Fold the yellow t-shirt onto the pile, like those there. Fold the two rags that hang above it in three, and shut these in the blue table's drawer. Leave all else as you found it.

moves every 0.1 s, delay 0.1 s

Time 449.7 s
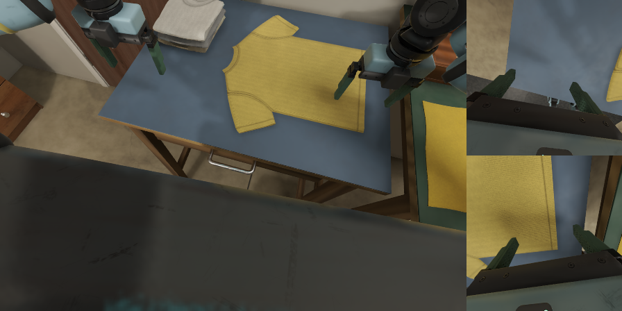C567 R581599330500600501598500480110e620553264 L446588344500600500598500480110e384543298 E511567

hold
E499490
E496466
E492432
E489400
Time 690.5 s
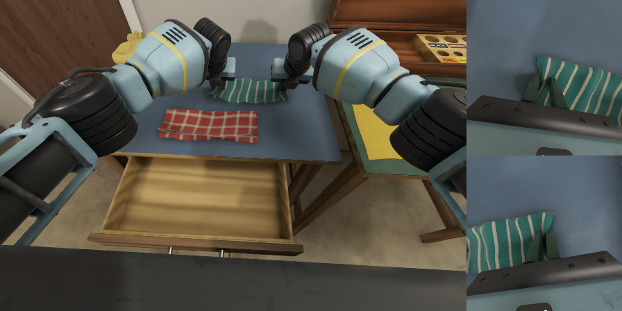C557 R542611388494591541600507498010e577555296 L491611391501591541600501495017e450554303 E503557

L501505500499500500494
L502506500
L502505500500499500495
L502505500
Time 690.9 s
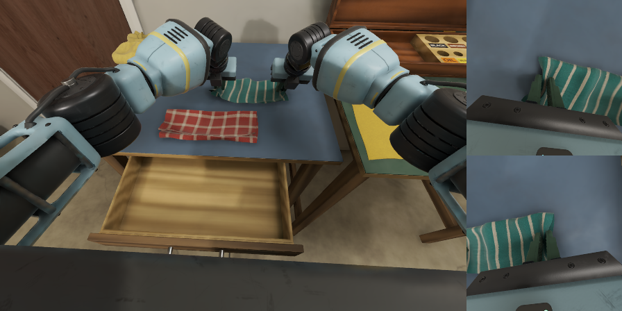C557 R543611388494591541600507498010e577555296 L491611391502591541600501495011e451554303 E503557

L502506500499500501494
L502505500499500500494
L502505499499500500495
L501505500499500500495
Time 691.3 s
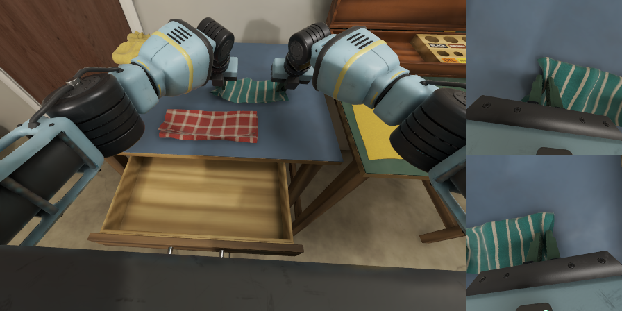C557 R542611388494591541600508498010e577555296 L492611391501591541600501496009e452554303 E503557

L501506500500500500495
hold
hold
L500505499
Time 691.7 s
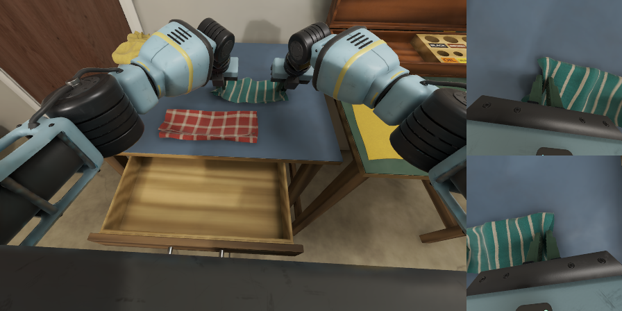C557 R542611388494591541600507498010e577555296 L492611391501591541600501496009e452554303 E503557

hold
L500506500
hold
hold
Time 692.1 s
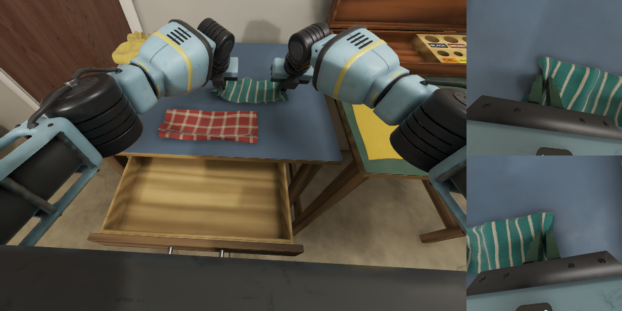C557 R542611388494591541600508498010e577555296 L492611391501591541600501496009e452554303 E503557

R500502499 L500503500
R501498499 L499499499
R502492498499499500500 L499493498499500500500
R502487497 L498487497
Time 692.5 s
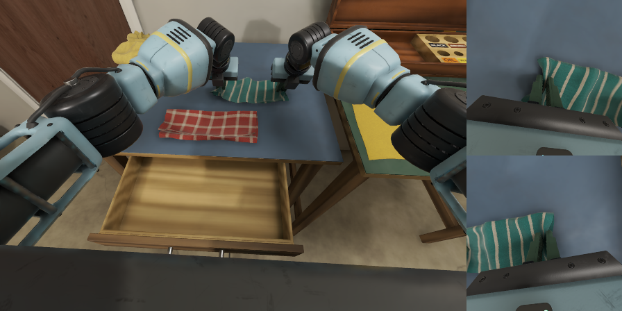C557 R543610388494591541600507498010e578554295 L492610390501591541600501496009e450553302 E503557

R501485496 L498485496499500500500
R499486496499500500500 L498486496
R499486495 L498486495
R499487494 L496487494499500500500
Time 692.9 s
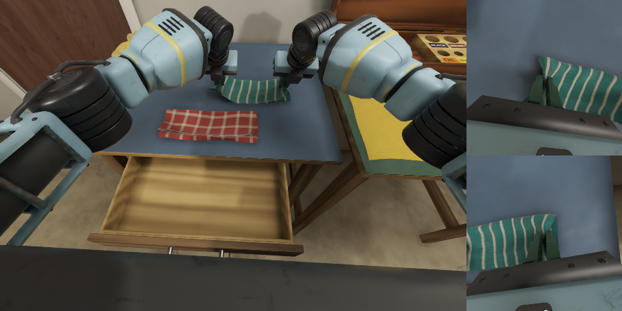C557 R543603386494592540600508499010e581552295 L491604389501592540600501496008e445551304 E503557

R498487493499500500500 L497487493
R497487493 L497487493499500500500
R496487492 L497487492
R496488492499500500500 L497488492499500500500
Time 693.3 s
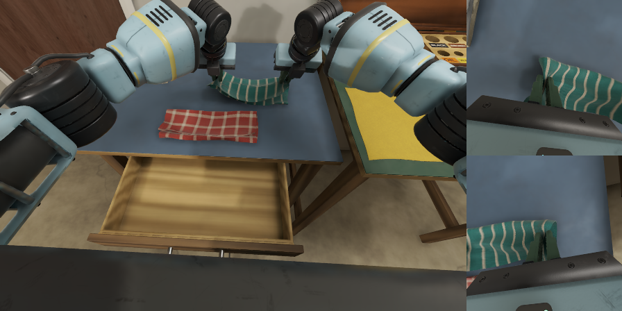C557 R542598383494592539600508499010e584550295 L490598386501592539600501496008e440550304 E503557

R496491493 L497490493
R497494495 L498493495
R499497497 L499497497
hold
